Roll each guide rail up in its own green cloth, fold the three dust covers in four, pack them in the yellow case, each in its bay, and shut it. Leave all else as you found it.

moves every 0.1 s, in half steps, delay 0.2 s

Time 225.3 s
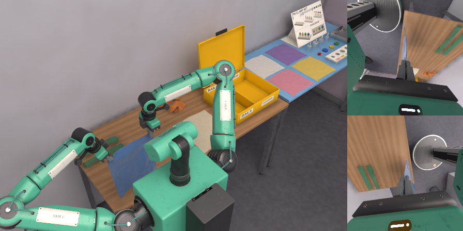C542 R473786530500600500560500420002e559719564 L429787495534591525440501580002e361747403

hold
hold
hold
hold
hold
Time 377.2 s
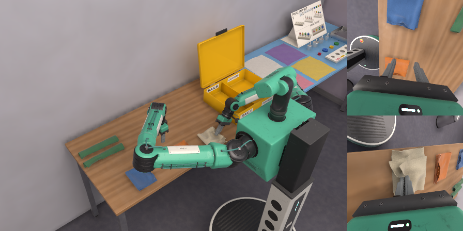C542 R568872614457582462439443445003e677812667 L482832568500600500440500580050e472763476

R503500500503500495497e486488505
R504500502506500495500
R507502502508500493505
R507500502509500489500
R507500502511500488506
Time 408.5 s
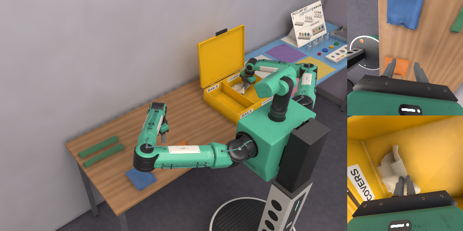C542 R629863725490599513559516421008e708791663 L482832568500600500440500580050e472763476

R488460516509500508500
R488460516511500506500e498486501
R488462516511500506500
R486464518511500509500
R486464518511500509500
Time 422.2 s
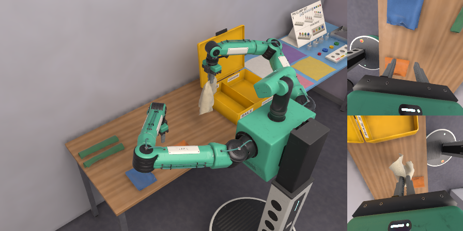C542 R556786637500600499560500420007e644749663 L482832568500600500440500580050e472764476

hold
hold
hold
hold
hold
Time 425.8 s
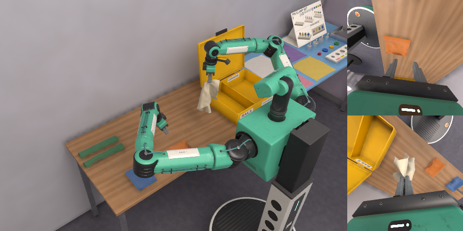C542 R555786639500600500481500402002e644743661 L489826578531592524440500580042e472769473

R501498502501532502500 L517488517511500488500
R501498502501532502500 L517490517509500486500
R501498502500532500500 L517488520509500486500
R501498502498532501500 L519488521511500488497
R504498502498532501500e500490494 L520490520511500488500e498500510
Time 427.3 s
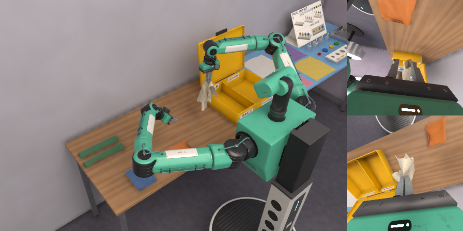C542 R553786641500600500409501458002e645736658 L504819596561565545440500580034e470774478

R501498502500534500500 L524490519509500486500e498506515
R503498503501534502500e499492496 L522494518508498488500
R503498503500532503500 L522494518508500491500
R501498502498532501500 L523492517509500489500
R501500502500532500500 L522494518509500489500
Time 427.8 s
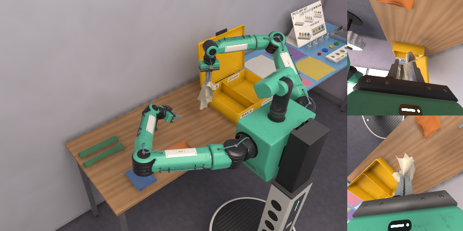C542 R553786642500600501401500489002e645734657 L509817601567554551439501580034e469776481

R501498502500532500500 L520494517508500491500
R501498502500532500500e496488493 L522492518509500489500e498526515
R503498500501532502500 L522494518509500489500e496532517
R503498500501532502500 L520494517508500491500e500530516
R501498502500534500500 L520494517509500489500e499528517
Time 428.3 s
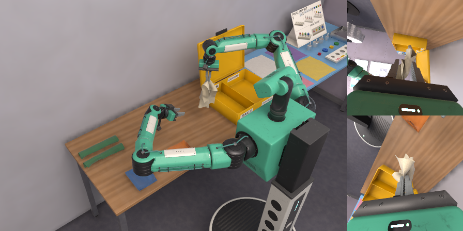C542 R552786642500600500402500520002e645731655 L514816607572542555440500580034e469782485

R501498502500532500500 L520494517508500488497e499528514
R501500502500532500500 L522496516508500488500e500536516
R503498503500532500500 L522494516509500489500e501534513
R503496503501532502500 L520494517508500491500e502532520
R501498502501534502500 L520494517508500491500e502532517
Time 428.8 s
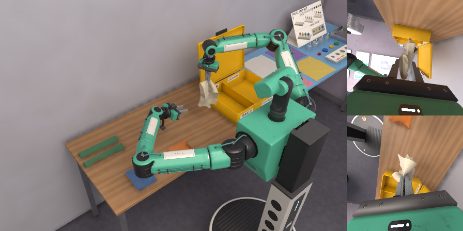C542 R552786643500600500413500550002e644729653 L519815611576530557440500580031e469790488

R501498502500532500500 L520494517509500489500e503536516
R501498502500530500500 L519494515508498491500e505536517
R501498502501518502500 L512496508505498493500e503522513
hold
hold
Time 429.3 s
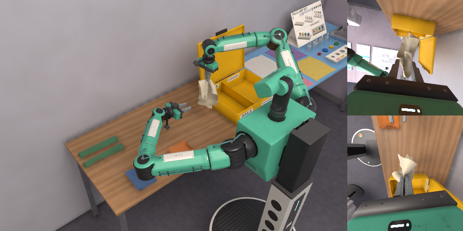C542 R551786643500600500431500573002e644726652 L524814616578518560439500580031e470798491

hold
L503498500
L504498502
R506498500500502500500
hold
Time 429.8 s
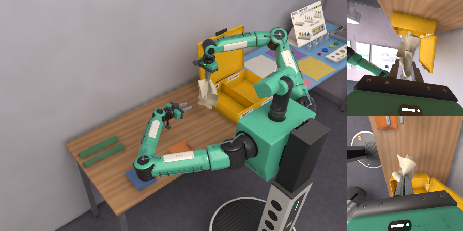C542 R551786643500600501432499573002e644726652 L524814616578517560439500579031e470798491

hold
hold
hold
hold
hold
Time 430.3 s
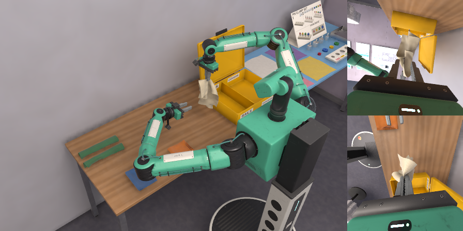C542 R552786644500600501432500574002e644726652 L524814616578518560439500579031e470798491

hold
hold
hold
hold
hold
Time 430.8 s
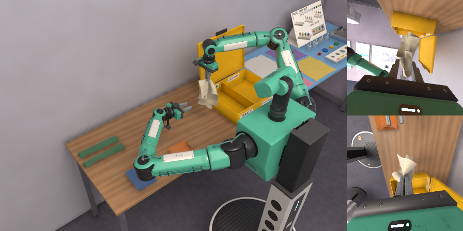C542 R552786644500600501432500574002e644726652 L524814616578518560439500579031e470798491

hold
hold
hold
hold
hold
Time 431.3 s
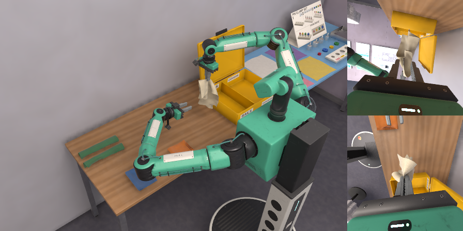C542 R552786644500600501432500574002e644726652 L524814616578518560439500579031e470798491

hold
hold
hold
hold
hold
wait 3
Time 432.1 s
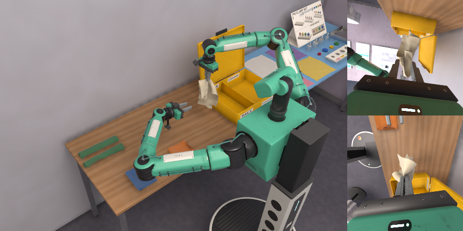C542 R552786644500600501432500574002e644726652 L524814616578518560439500579031e470798491

hold
hold
hold
L517490507500502500500e501510513
L527484516500502500497e503518527
L533482519e503518527
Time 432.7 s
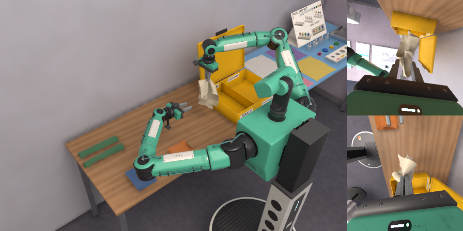C542 R552786644500600501432500574002e644726652 L524814616578518560439500579031e470799492

L531482518e504522526
L531480518e504518529
L531482518500500500496e504516529
L529482517e505518530
L529484517e507520532
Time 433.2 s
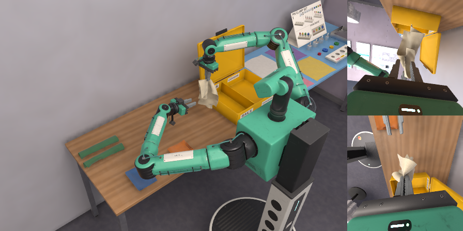C542 R552786644500600501432500574002e644726652 L532809622579518559440500580024e470803499

L529490517
L529498517
L527502516
L526504517
L526504517
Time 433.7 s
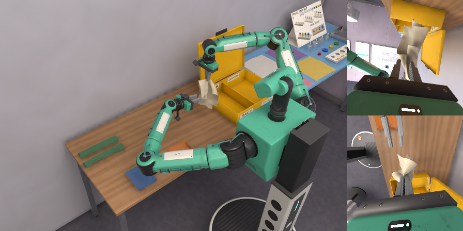C542 R552786644500600501432500574002e644726652 L539807627579518559440500580024e472806506

L527502516
L527502516
L526502514500502500500
L516502510
hold
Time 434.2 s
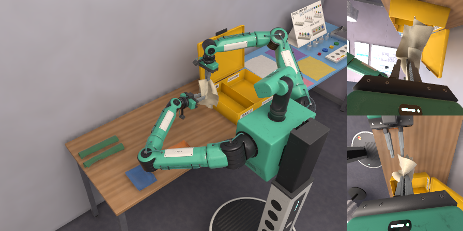C542 R552786644500600501432500574002e644726652 L546808632579518559440500580024e473807513

L502498499
L502496499500500500487
L502498499
hold
hold
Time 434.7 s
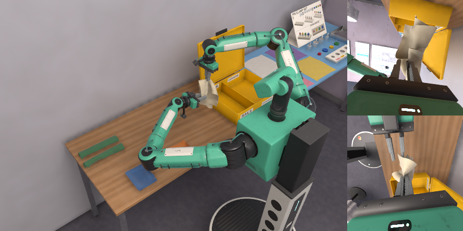C542 R552786644500600501432500574002e644726652 L547809633579518558441501580013e473808514

L503498497501500502489
hold
hold
L503498500
hold
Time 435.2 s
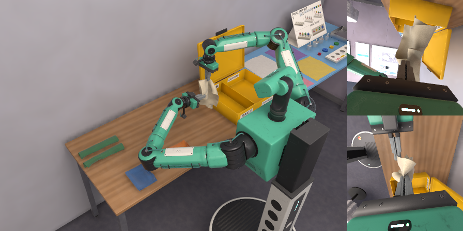C542 R552786644500600501432500574002e644726652 L547809633579518558441500580002e473808513

hold
hold
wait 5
L500498497
hold
hold
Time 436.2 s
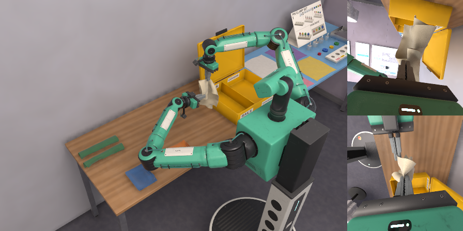C542 R552786644500600501432500574002e644726652 L547809633579518558441500580002e473808513

hold
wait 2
R502498499498486501500 L488480492497498503500e493474495
R500498497497472500500 L474460486494498508500
R502498496499468498500 L470456484492500509500
R503500497500466500500 L472460487492500509500
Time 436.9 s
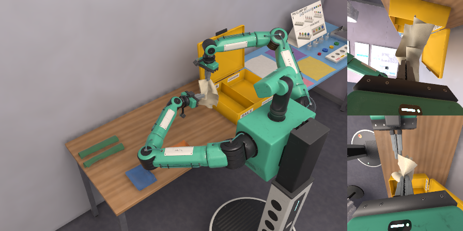C542 R552786643500600500423500564002e644727652 L543803631578522559440500580002e471802511

R502500499500466500500 L477464489494500508500
R503498500500468500500 L481466490494500508500
R502498499500468500500 L485470492494500508500
R504498499500468500510e495508504 L488474492494500511500e497462500
R504498499500468500508 L492480494494498511500e498464504
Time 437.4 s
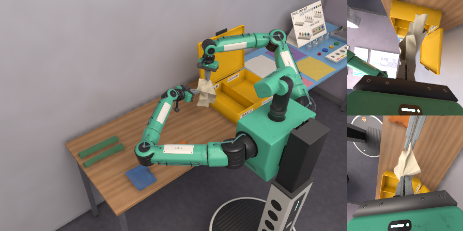C542 R551786643500600500408500539002e644731654 L537795628576531557440500580002e469792509

R504496499498468501507 L495484497492498509500e498468504
R506494500498470501500 L497486497492500509500
R505494503500472500513 L499488498492500509500
R507494502500470500500e497504505 L499488498492500509500
R506496500500470500500 L499488496492500509500
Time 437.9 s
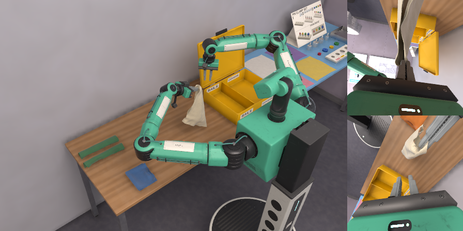C542 R552785644500600499401500510030e644733656 L535791628572542555439500579002e469783509

R507496502501470504500 L499486496495500510500
R508500503499470508500 L500484497495500510500
R511500506499470508500 L500484497494500508500
R514500509499468508500 L499482498494500508500
R516500510499470511500 L497482497494500508500
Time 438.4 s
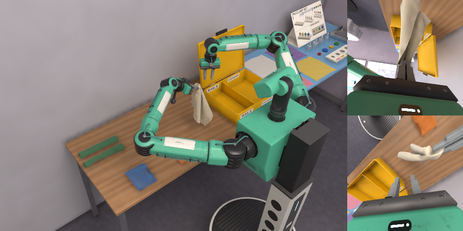C542 R553785645495600499402495480030e648736658 L534788627568551552439500580002e469776511

R518500508499470511500 L497482497494500508500
R519500510499468508500e528516513 L497482497494500508500
R521500511499470508500 L497480497494500508500
R521502511499470508500 L497480497494500508500
R522502513499468511500 L499482496494500508500
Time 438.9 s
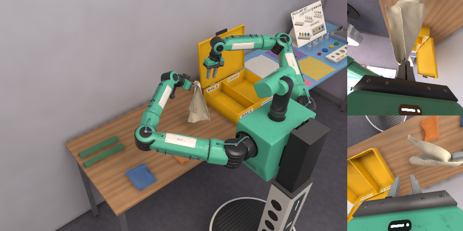C542 R558786648487599496413486452030e657741662 L532783626564559549439500580002e470770513

R522502513499468511500 L500482497494500508500
R522502513499470508500 L499480498494500508500
R522502510499470508500 L497480497494500508500
R521504508499470508500 L496482495495500507500
R518504508499470508500e522520507 L499484496494500508500
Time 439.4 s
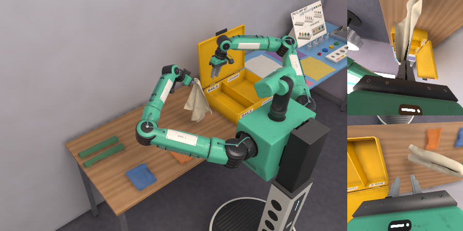C542 R563787652479597490433478429030e666748666 L531778626559567545439500580002e472764515

R517502507501470510500e521518506 L499482496494500508500
R515502505499470511500e519522507 L499482496494500508500
R514504504498468510500 L499484496494500508500
R511504504499468508500 L500486497494500508500
R507504499501470510500 L499486498495500507500
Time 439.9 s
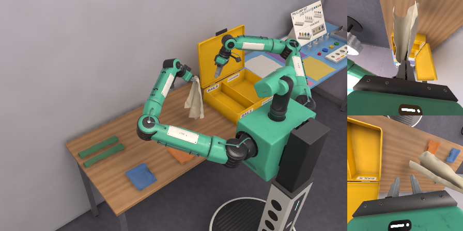C542 R568788654474595483459473413030e673754668 L530774625554574540440501580002e473758518

R503506497502476517500 L499486498497500508500
R500506497501482523500 L502486496495500507500
R500506497500484527500 L502486496495500507500
R500508497500486527500 L500486497495500507500
R499512498501486526500 L500488497495500507500
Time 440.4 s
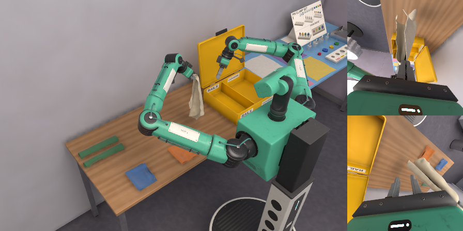C542 R568790654462589477485469406030e680762669 L529770625549579537440500580002e475753520

R497514497501484528500 L500488497495500507500
R499516496501484528500 L500488497495500507500e511480512
R500516497501484528500e530534498 L502488499495500507500e511480509
R500518497501484526500 L502488496495500507500
R500520494501484526500 L502488496495500507500
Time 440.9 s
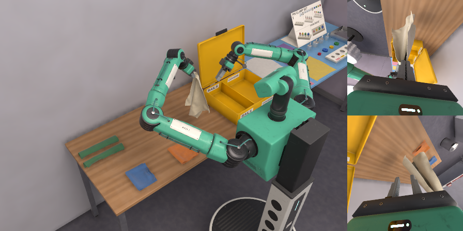C542 R567794654443577471508469405030e689772669 L529768625544584533440500580002e478748522

R499522496500486527500 L500490497495500507500
R499524496501486528500 L500490497495500507500
R500524494501484528500 L500490497495500507500
R499524493500484527500 L502490499495500507500
R500526494501484526500 L502490499495500507500
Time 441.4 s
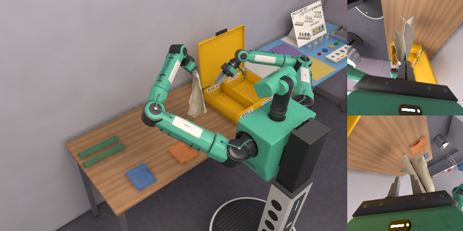C542 R567801654430561462529475408030e697783668 L529765625538588529440500580002e480744525

R500530494503484527500 L500490497495500507500
R500528494501486528500 L500490497495498507500
R500528494500486527500 L503490497495500507500
R502530493501484526500 L503490497495500507500
R501532492503484527500e501546492 L500492497495500507500
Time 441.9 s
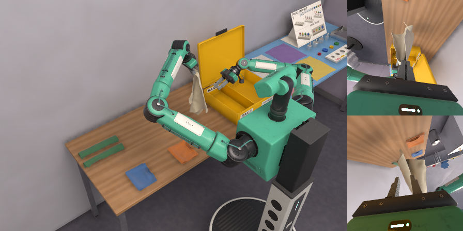C542 R567809653423542452547486413030e701797665 L530763625532591524440500580002e483741528

R501534492501484528500 L502492499495500507500
R500530494501486526500 L502494499495500507500
R502516496500492516500 L502496499
R500504494
hold
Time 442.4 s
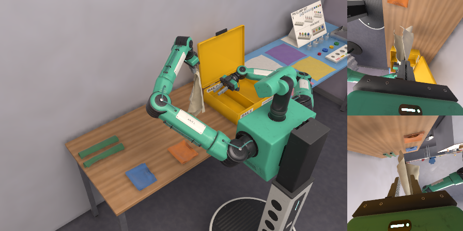C542 R567817652422525442560500420030e701808663 L530761626527594521440500580002e486738531

hold
hold
L500498497
R497498497 L499498496
L498498494
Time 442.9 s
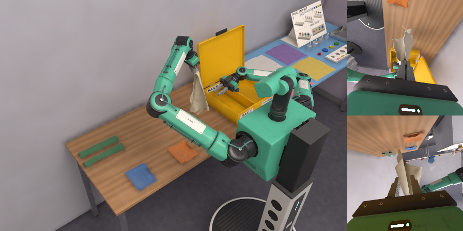C542 R567818652422525442560500420030e701809663 L530761626527594521440500580002e486738530

hold
hold
R500498497
hold
hold
